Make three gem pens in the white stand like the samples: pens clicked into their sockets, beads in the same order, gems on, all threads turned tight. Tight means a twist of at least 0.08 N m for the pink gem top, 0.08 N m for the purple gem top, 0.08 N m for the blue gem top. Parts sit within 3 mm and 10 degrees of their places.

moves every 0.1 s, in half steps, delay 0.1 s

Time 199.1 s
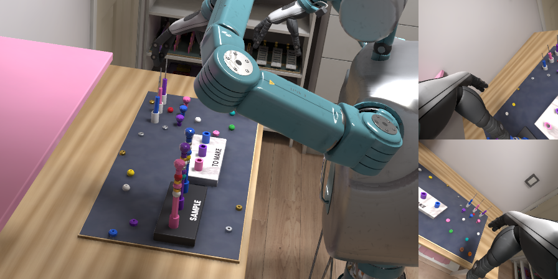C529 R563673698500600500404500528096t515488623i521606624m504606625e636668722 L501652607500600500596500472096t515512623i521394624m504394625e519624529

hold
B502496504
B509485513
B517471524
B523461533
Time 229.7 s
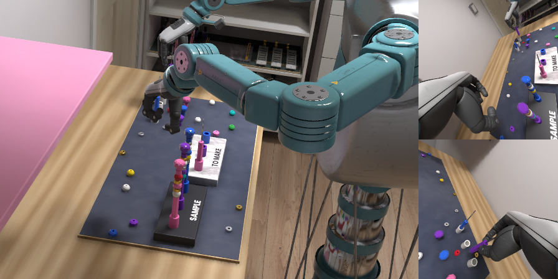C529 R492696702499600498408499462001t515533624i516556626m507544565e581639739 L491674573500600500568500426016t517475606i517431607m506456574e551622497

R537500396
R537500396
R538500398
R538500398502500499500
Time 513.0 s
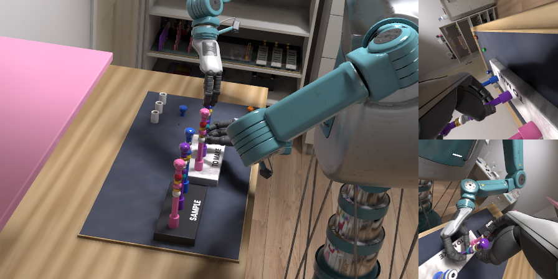C529 R517684635500600500524500403032t515523625i521571626m504570626e549620713 L519713635408537512487501401005t512463623i518443625m504443626e538660544

R498500501500386500500e461508399
R498500501501386502500
R498500501503386501500e473486392
R498502501503386501500
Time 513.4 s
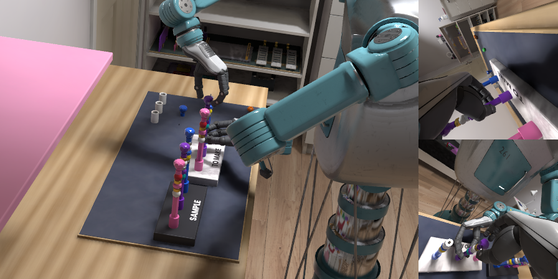C529 R517684635500600499587499451032t515523625i521571626m504570626e541624694 L519713635408537512487501401005t512463623i518443625m504443626e538660544

R496500502503410501500
R497500503503454503500
Re497488488
hold
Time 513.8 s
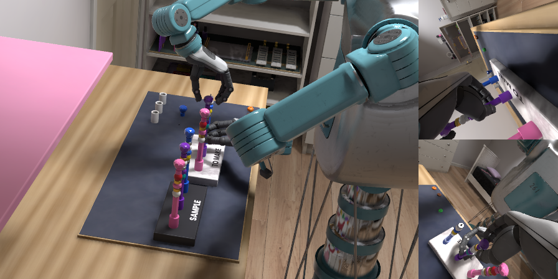C529 R517684635501600499600499509032t515523625i521571626m504570626e539623679 L519713635408537512487501401005t512463623i518443625m504443626e537660544

hold
Rt500505500i500496500m500497500
Rt500507500i500494500m500494500
Rt500507500i500494500
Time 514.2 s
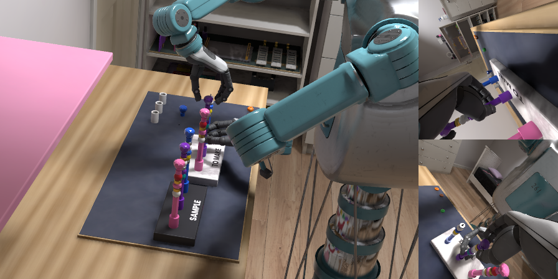C529 R517684635500600500600500510031t515524625i521570626m504570626e539621679 L519713635408537512487501401005t512463623i518443625m504443626e537660544

Rt500506500i500494500m500494500
Rt500505500i500494500m500494500
Rt500501500i500494500m500494500
Rt500503499i500498499m500499499
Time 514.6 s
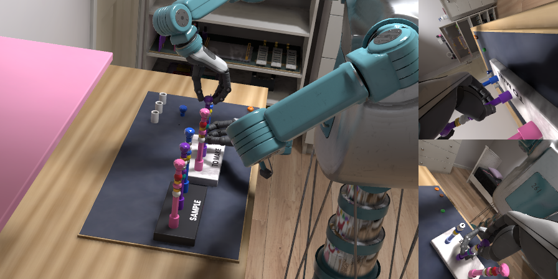C529 R517684635500600500600500510018t515530625i521563626m504563626e539621679 L519713635408537512487501401005t512463623i518443625m504443626e537660544

Rt500508497i499496498m500498498
R499502498500508500500t501511497i499496498m500498498
R500502500500546500500i499495498
R500500500500586500500t501509498m500496499
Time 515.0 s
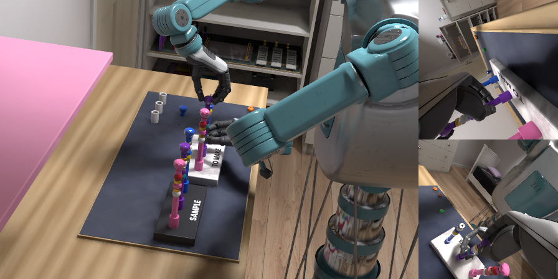C529 R517684635500600500600500504016t515531624i521562625m504563625e539622679 L519713635408537512487501401005t512463623i518443625m504443626e537660544

R500500500498608501500t500506499i500496499m500497499e515502595
R501500497498612501500
R501500497500614500500e532492604
R499500498499614498500t500508498i499495499
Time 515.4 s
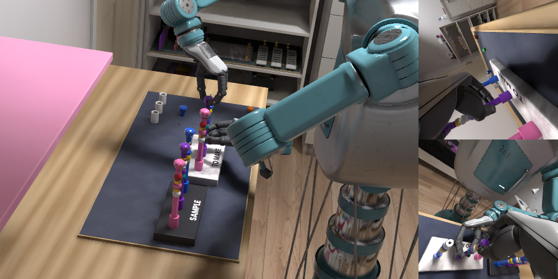C529 R517684635499600501575501433016t515531625i521562625m504563625e542622697 L519713635408537512487501401005t512463623i518443625m504443626e537660544

R497500499497612499500e539474585
R497502499498606501500
R497500497498588501500e525442539
R497500497498568501500
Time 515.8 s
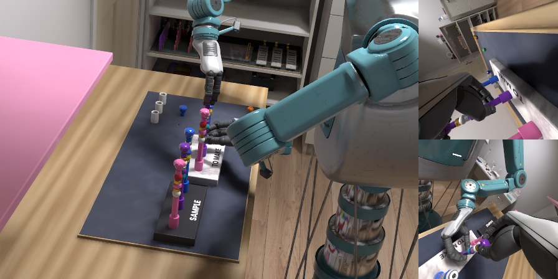C529 R518684635500600501506501400016t515531625i521562626m504563625e550617714 L519713635408537512487501401005t512463623i518443625m504443626e537660544

R495500498498558501500
R496500500500556500500e502428484
R497502499500552500500e499436477
R497502499500548500500e500480496
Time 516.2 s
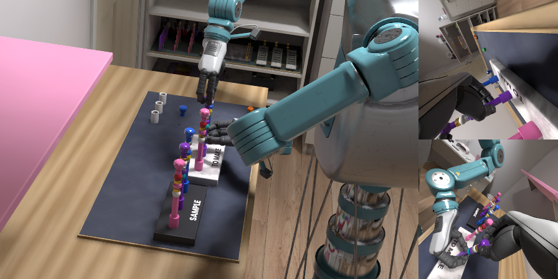C529 R518684634500600501464501407016t515531625i521562626m504563625e552603715 L519713635408537512487501401005t512463623i518443625m504443626e538659544

R497502499500546500500e504530516
R496500500500548500500
R496500500500552500500
R496502500500572500500t500506498i500497499
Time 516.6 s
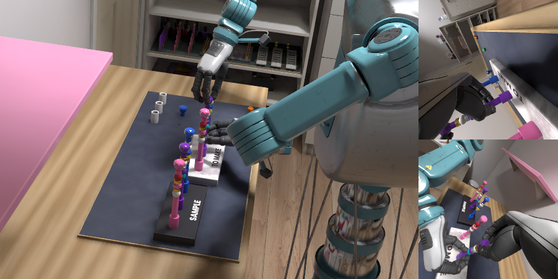C529 R518684634500600500435501424016t515531625i521561626m504563625e552605716 L519713635408537512488501401005t512463623i518443625m504443626e538659544

R494502500500598500500
R494500500501612502500t500507498i500496499e464540444
R494500500501614502500t500508498 Lt505469485m501514493
R494500502501614502500t500509498e459524411
